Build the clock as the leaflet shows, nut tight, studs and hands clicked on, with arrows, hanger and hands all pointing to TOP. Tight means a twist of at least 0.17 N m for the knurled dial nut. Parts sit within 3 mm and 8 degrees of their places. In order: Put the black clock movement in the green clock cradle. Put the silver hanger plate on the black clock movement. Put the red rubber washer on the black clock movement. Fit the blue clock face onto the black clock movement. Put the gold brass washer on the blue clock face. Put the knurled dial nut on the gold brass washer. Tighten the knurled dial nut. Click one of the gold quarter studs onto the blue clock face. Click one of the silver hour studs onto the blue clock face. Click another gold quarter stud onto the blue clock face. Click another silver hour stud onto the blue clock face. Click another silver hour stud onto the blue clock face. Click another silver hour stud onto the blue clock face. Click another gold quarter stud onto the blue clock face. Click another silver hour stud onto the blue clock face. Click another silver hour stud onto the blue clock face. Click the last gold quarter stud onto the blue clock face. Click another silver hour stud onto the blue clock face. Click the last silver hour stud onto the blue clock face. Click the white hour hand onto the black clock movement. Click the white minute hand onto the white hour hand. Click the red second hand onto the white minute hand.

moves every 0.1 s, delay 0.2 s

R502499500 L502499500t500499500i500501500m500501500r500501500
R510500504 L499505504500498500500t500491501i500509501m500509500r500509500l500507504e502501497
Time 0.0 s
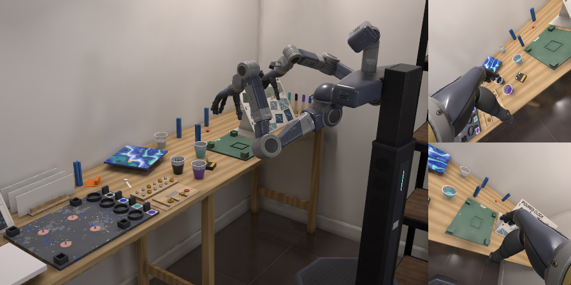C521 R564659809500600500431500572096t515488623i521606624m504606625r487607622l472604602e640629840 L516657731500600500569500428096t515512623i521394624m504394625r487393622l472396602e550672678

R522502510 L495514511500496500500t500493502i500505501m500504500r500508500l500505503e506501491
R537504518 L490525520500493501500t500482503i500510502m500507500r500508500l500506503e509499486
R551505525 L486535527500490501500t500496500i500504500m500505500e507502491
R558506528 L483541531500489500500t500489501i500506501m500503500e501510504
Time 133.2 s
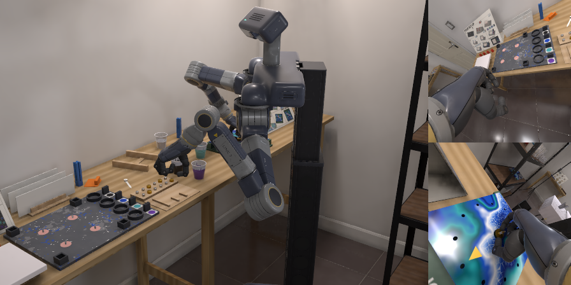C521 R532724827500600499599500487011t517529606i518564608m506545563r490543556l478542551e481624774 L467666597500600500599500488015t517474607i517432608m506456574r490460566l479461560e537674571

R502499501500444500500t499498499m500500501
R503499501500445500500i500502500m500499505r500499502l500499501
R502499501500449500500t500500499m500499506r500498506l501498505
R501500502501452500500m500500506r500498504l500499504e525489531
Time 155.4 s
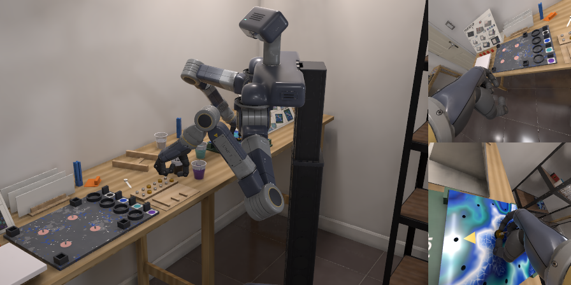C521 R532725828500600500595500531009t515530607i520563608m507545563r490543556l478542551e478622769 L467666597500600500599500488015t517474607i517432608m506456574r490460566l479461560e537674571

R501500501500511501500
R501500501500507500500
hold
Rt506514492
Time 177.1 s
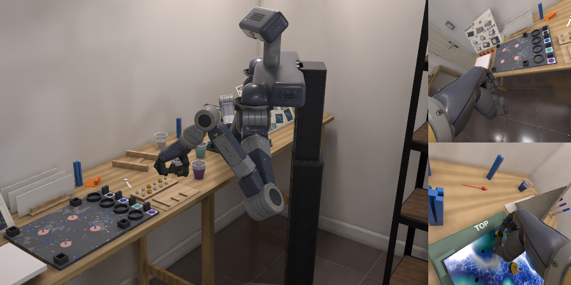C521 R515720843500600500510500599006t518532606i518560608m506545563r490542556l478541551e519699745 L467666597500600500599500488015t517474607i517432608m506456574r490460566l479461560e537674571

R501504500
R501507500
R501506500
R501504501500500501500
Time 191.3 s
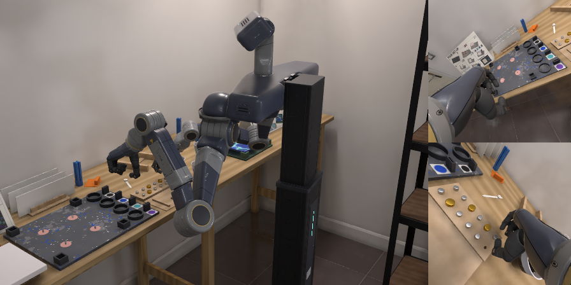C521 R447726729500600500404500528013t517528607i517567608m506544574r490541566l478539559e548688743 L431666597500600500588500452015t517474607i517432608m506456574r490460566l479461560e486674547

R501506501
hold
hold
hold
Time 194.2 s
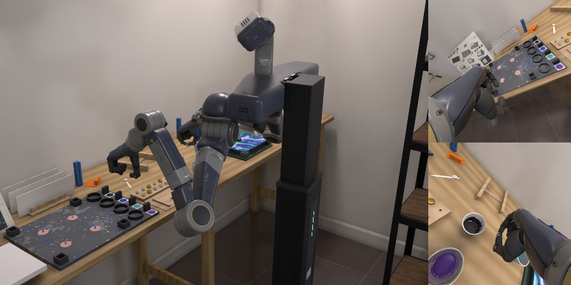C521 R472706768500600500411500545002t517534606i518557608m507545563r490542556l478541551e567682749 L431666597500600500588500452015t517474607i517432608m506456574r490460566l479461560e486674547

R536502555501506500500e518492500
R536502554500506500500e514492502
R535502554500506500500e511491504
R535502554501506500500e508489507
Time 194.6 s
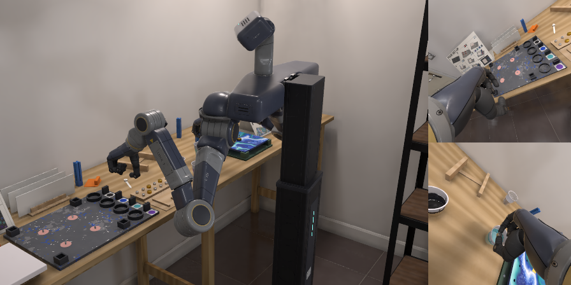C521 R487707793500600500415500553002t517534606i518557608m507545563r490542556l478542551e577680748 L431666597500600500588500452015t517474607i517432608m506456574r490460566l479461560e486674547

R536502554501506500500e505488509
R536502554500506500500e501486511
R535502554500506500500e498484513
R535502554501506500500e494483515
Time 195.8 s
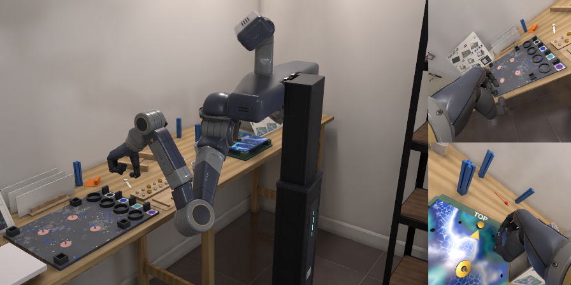C521 R524720850500600500430500572002t517534606i518557608m507545563r490542556l478542551e571664761 L431666597500600500588500452015t517474607i517432608m506456574r490460566l479461560e486674547

hold
hold
hold
hold
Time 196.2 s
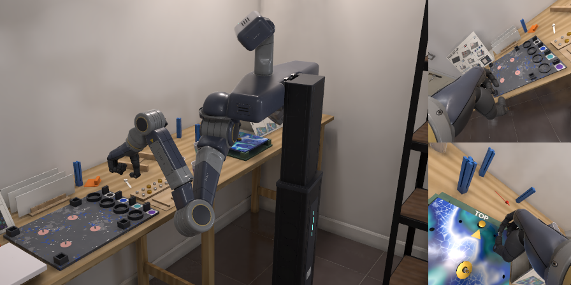C521 R524721850500600500430500572002t517534606i519557608m507545563r489543556l478542551e571665761 L431666597500600500588500452015t517474607i517432608m506456574r490460566l479461560e486674547

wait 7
R499502499
R498505499
R498505499
R499504499
R500503499
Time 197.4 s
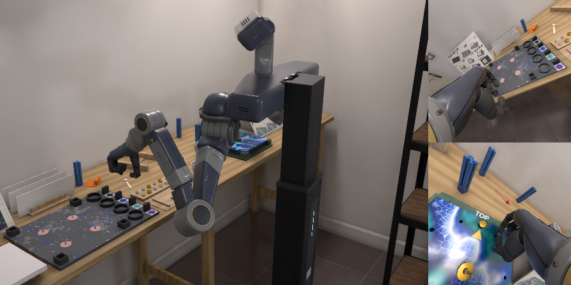C521 R524722850500600500430500572002t517534606i519557608m507545563r489543556l478542551e570665761 L431666597500600500588500452015t517474607i517432608m506456574r490460566l479461560e486674547

R501502499
hold
hold
hold
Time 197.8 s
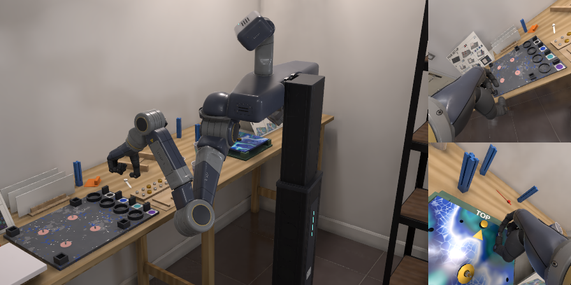C521 R523723851500600500430500572002t517534606i519557608m507545563r489543556l478542551e569665761 L431666597500600500588500452015t517474607i517432608m506456574r490460566l479461560e486674547

hold
R501502499
R501504499
R500504499
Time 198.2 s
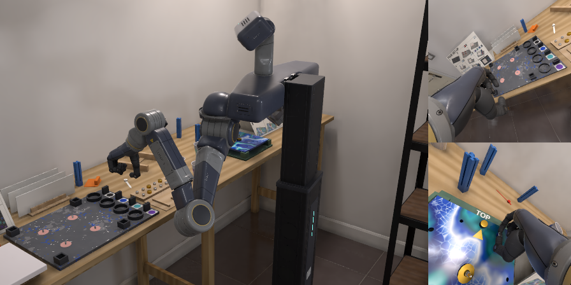C521 R523723850500600500430500572002t517534606i519557608m507545563r489543556l478542551e569665761 L431666597500600500588500452015t517474607i517432608m506456574r490460566l479461560e486674547

R500503499
hold
R500502499
hold
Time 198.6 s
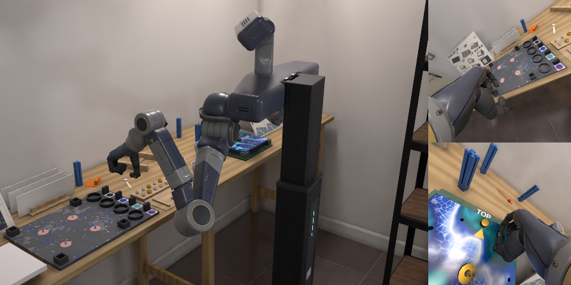C521 R523725850500600500430500572002t517534606i520557607m507545563r489543556l478542551e569666761 L431666597500600500588500452015t517474607i517432608m506456574r490460566l479461560e486674547

hold
R500500499t500502499i500496498
R500498499t500500499i500499500
Rt500498500i500501500
R500496499t500497500i500503500
R500484499500499500500t500496502i500504500
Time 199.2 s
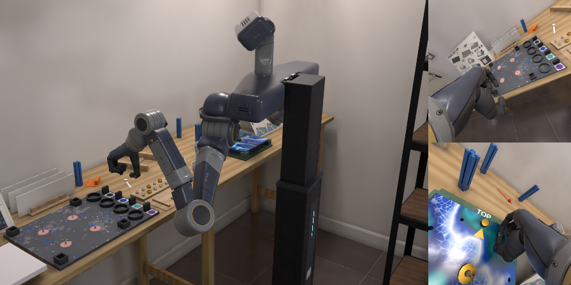C521 R523725850500600500430500572003t517534606i519557608m507545563r489543556l478542551e569666761 L431666597500600500588500452015t517474607i517432608m506456574r490460566l479461560e486674547

R498473495500498500500t500493500i499509500m500499503r500499502l500499501
R489470480500496500500t500493501i499509500m500499507r500498506l501498505
R479474464500494500500i498507500m500498507r500499504l500499504e521508490
R472484454500493500500t500499500m500500506r501497504l501498504e519512487
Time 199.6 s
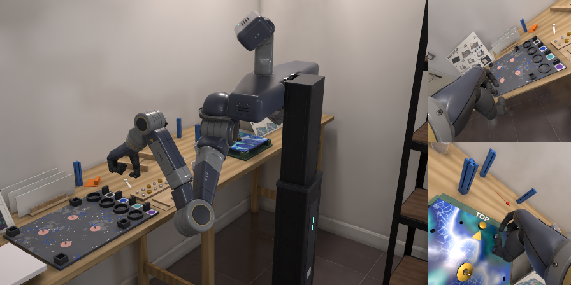C521 R523719850500600500429500571010t517529607i519562608m507545563r489543556l478541551e571665761 L431666597500600500588500452015t517474607i517432608m506456574r490460566l479461560e486674547

R468493448499492500500t500500499m500500505r500499505l501499504e512516485
R467497446499492500500l501499504e506517485
R467498447499492500500r500501503e503515487
R467498447499492501500e500514489
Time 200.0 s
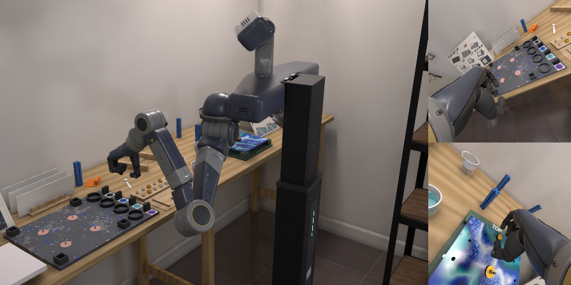C521 R511711831500600501422500563017t517524607i517569608m507543572r490539562l479539556e579670755 L431666597500600500588500452015t517474607i517432608m506456574r490460566l479461560e486674547

R467498446499493500500r500500501e497513491
R467497446500493500500l500500501e494511493
R467497447500492500500e492509495
R467497448499492500500e489507497
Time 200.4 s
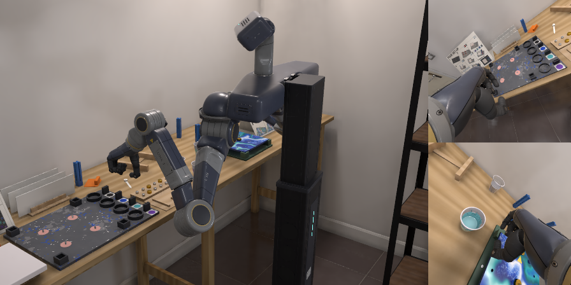C521 R496710808500600500416500554017t517524606i517569608m507543574r490540565l479539559e579677750 L431666597500600500588500452015t517474607i517432608m506456574r490460566l479461560e486674547

R467498447499492500500e486507499
R468498447499492500500e484506500
R468497447500493500500e481505502
R467496448500493501500e477503503
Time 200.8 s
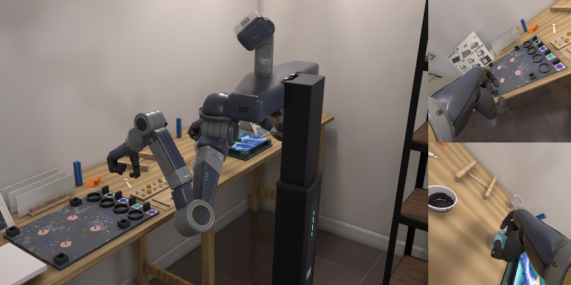C521 R481709784500600500410500543017t517524606i517569608m507543574r490540566l478539560e575681748 L431666597500600500588500452015t517474607i517432608m506456574r490460566l479461560e486674547

R467498447499492500500e474502504
R468497447500492500500e470500505
R468497448500492500500e468499504
R468497448500493501500e464498503
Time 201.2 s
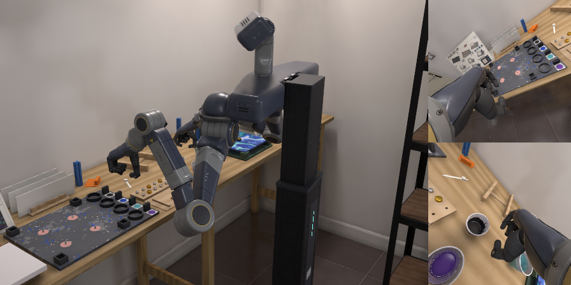C521 R466708761500600500405500533017t517524606i517569608m507543574r490540566l478539560e565682749 L431666597500600500588500452015t517474607i517432608m506456574r490460566l479461560e486674547

R468499448500493501500e462497501
R469506449500492500500e462498497
R472514454499493500500e467501493
R481526469499494501500e483506490
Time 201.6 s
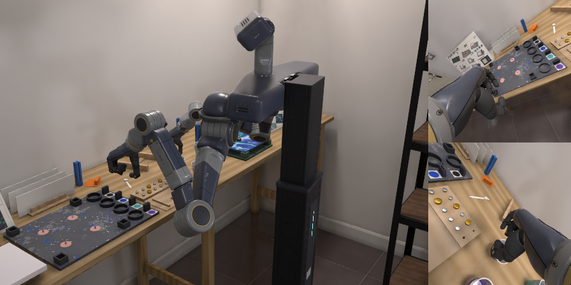C521 R451708737500600500402500522017t517524606i517569608m507543574r490540566l478539560e549681751 L431666597500600500588500452015t517474607i517432608m506456574r490460566l479461560e486674547

R491534484500494501500
R498531494
R501523499500499501500
R501511501
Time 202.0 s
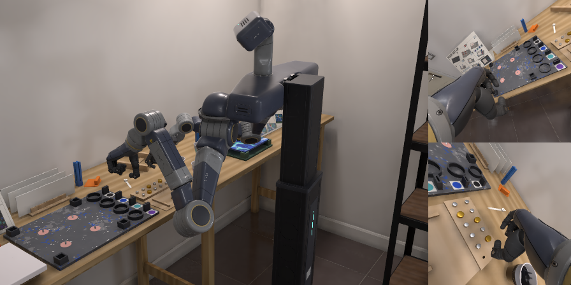C521 R442718723501600500401501511017t517524606i517569608m507543574r490540566l478539560e540683747 L431666597500600500588500452015t517474607i517432608m506456574r490460566l479461560e486674547

R501503501
hold
hold
hold
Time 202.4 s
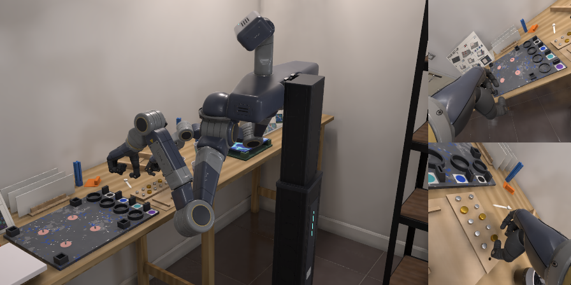C521 R441725722500600500401500510017t517524606i517569608m507543574r490540566l478539560e541686745 L431666597500600500588500452015t517474607i517432608m506456574r490460566l479461560e486674547

hold
hold
R502500501
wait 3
R501499500
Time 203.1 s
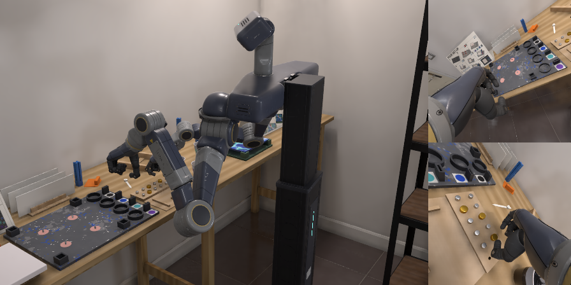C521 R442725723500600500401500511017t517524606i517569608m507543574r490540566l478539560e542686745 L431666597500600500588500452015t517474607i517432608m506456574r490460566l479461560e486674547

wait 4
R501507500
R501515500500499500500
R502515500
R502511500
R501506500
